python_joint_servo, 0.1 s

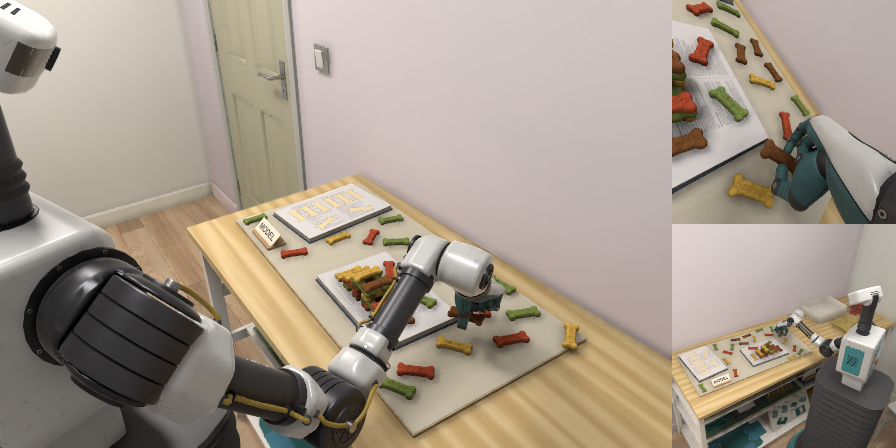R joints 35 8 83 12 -79 -8, 615 -269 50, 0 0 -100, 99 13 0, 7, tips 18 31 106, 18 62 108, 6 44 65, -10 42 58, -22 41 52. Torso joints 320. Base. Camera -132 -565 734, 66 55 -51, 61 -79 -5
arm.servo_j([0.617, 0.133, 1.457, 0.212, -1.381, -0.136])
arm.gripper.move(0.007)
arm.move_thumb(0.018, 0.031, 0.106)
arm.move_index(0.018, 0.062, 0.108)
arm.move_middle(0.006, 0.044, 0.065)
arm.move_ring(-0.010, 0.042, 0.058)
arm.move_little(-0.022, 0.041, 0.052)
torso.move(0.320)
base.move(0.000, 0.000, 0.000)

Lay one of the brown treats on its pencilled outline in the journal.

arm.servo_j([0.643, 0.061, 1.399, 0.023, -1.349, 0.035])
arm.gripper.move(0.000)
arm.move_thumb(0.018, 0.033, 0.105)
arm.move_index(0.018, 0.058, 0.106)
arm.move_ring(-0.011, 0.043, 0.058)
arm.move_little(-0.021, 0.041, 0.052)
